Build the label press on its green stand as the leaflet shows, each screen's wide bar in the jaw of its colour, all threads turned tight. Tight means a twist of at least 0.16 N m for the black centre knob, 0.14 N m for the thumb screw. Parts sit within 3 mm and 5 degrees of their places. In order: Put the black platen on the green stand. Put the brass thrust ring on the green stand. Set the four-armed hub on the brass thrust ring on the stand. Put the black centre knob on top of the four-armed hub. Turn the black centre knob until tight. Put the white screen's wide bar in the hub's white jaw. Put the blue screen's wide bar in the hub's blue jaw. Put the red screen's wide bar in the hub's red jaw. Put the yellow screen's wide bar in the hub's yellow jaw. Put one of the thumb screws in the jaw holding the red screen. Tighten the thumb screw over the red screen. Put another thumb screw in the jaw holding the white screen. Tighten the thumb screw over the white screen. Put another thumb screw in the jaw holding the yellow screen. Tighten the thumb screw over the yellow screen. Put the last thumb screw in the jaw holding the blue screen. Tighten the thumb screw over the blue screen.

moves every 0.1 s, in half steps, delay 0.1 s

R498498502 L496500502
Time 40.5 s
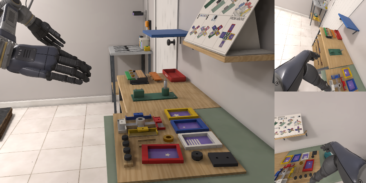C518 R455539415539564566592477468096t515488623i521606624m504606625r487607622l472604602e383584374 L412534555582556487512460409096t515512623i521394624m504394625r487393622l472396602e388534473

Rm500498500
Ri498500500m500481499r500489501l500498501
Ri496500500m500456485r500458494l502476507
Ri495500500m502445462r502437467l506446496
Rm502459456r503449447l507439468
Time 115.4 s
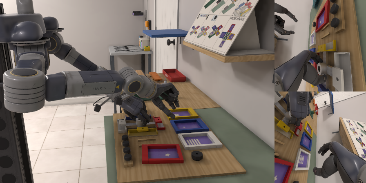C518 R530589476564577500526479594050t515514624i524579625m506580625r490540567l479539559e430546405 L500620522535583544422500563040t515481624i523425626m506427625r490460566l478460559e450587593

Lt500496500i500505500m500505500
Lt500499500i500506500m500505500
Lt500501500i500506500m500505500
Li500506500m500499500
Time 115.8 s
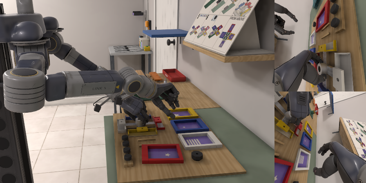C518 R530589476564577500526479594050t515514624i524579625m506580625r490540567l479539559e430546405 L500619522536583544422500563036t515481625i523429626m506431626r490460566l478460559e450587593

Li500507500
Li501507500
Lt500493499i500504499m500503499
Lt501485497i500506497m500507498r500500498l501500498
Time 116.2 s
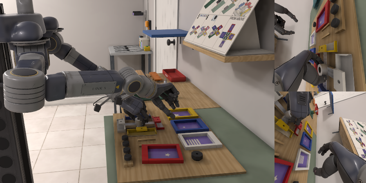C518 R530589476564577500526479594050t515514624i524579625m506580625r490540567l479539559e430546405 L500619522536583544422501563037t515483625i524433626m506430625r490460566l478460559e450587593

R502502498500502502500 L496498502t501478495i499508497m500510497r500500497
R505506495501506506500 L498492500t502478495i499510497l501500497
R509512489503510512500 L498482500t501480496r500500497
R514516482506514517500 L498470502500498500500t501483497r500500497l500500498
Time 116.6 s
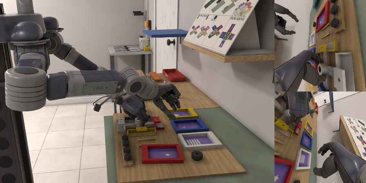C518 R531591474560580499530479593050t515514624i524579625m506580625r490540567l479539559e432544406 L500618522535583544422500563031t516479624i524432626m506434624r490460563l479460556e451587593

R519520477507518521500 L498456502t501482496i498512497m499507498l500500498e516480498
R523524475507520523500 L498444504r500500497l500500498e520476500
R525526473507520525500 L498438516m500506498l500499498e515478508
R525526475507520525500 L498438532r500499497l500499498e508482519
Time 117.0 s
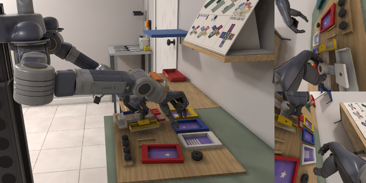C518 R536597469544590496547481586050t515514624i524579625m506580625r490540567l479539559e438542408 L500608524535583544422500562030t516478624i524431626m506435625r490460559l479460554e454583593

R523526475505520524500 L503440554500498500500e503482538
R521526475507520523500 L503444570r500499498l500499498e496486551
R523526475507520523500 L502446582500498500500e489488560
R523528475507520525500 L502450584500498500500e483490562
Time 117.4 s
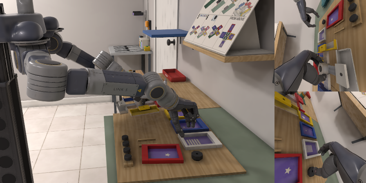C518 R541604463526596496562487577050t515514624i524579625m506580625r490540567l479539559e444541411 L501596538534583544421500561030t516478624i524432626m506435625r490459557l478459551e453580604

R525528473507520525500 L501454578r500499499e482490555
R525526471507520523500 L502460566500498500500e485490544
R521524473505520522500 L500472546e490492531
R517520478504516520500 L499482528502498500500r499498499
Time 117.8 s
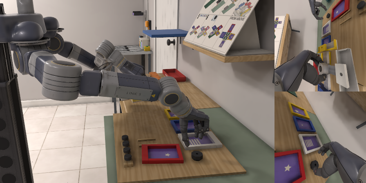C518 R546610457507600498575496566050t515514624i524579625m506580625r490540567l479539559e452543416 L502588552534583544420500561030t516478624i524432626m506435625r490458556l478458551e449578614

R512514486504512514500 L498488514
R507508491501508508500
hold
R498498500500500500500
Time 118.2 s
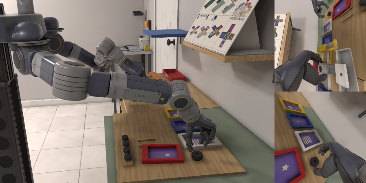C518 R548613454500600500579501561050t515514624i524579625m506580625r490540567l479539559e455544418 L502587554534583545420500560030t516478624i524432626m506435625r490457556l478458551e449578615

hold
hold
hold
hold
R498504502
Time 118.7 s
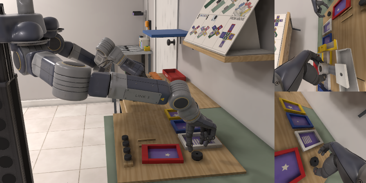C518 R548613454500600500579500562050t515514624i524579625m506580625r490540567l479539559e455544418 L502587554534583545420500560030t516478624i524432626m506435625r490457556l478458551e449578615

R498512502
R500522502
R500528500e509516509
R498530500e505516507
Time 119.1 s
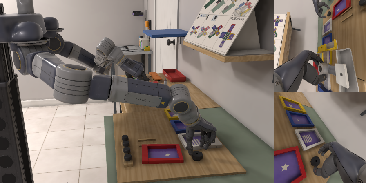C518 R549618454500600500579500562050t515514624i524579625m506580625r490540567l479539559e456547419 L502587553534583545420500560030t516478624i524432626m506435625r490457556l478458551e449578615

R498526500t500504500i500496500m500496500e505518507
R498518500t500505500i500495500m500495500e507514507
R498508502t500505500i500495500m500495500
R496502502t500504500i500495500m500495500
